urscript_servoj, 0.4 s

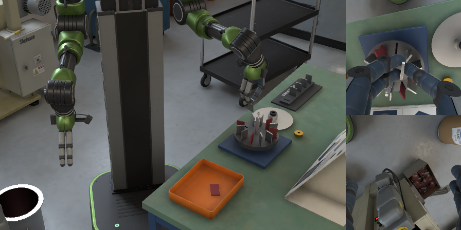R joints 10 -7 92 -3 -109 -5, 398 -283 73, 27 -5 -96, 96 -9 27, 126, tips 0 -75 146, 12 74 147, -12 74 147. L joints 18 -14 111 -36 -100 -88, 336 357 157, 3 -7 -100, -42 91 -7, 0, tips 0 8 145, 12 -7 146, -12 -8 146. Torso joints 810. Base. Camera 1739 -213 1084, -82 17 -55, 21 98 0
servoj([0.1738, -0.1210, 1.6035, -0.0559, -1.9036, -0.0791]) # right
rq_move(0) # right
set_thumb([0.000, -0.075, 0.146]) # right
set_index([0.012, 0.074, 0.147]) # right
set_middle([-0.012, 0.074, 0.147]) # right
servoj([0.3066, -0.2459, 1.9441, -0.6289, -1.7452, -1.5409]) # left
rq_move(255) # left
set_thumb([0.000, 0.008, 0.145]) # left
set_index([0.012, -0.007, 0.146]) # left
set_middle([-0.012, -0.008, 0.146]) # left
set_torso([0.810])
set_base([0.000, 0.000, 0.0000])

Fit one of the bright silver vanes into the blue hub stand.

servoj([0.1744, -0.1218, 1.6045, -0.0556, -1.9035, -0.0799]) # right
servoj([0.2625, -0.2297, 1.8496, -0.6099, -1.6993, -1.4666]) # left
set_thumb([0.000, -0.006, 0.138]) # left
set_index([0.012, 0.005, 0.141]) # left
set_middle([-0.012, 0.003, 0.141]) # left
set_base([0.000, 0.000, -0.0001])
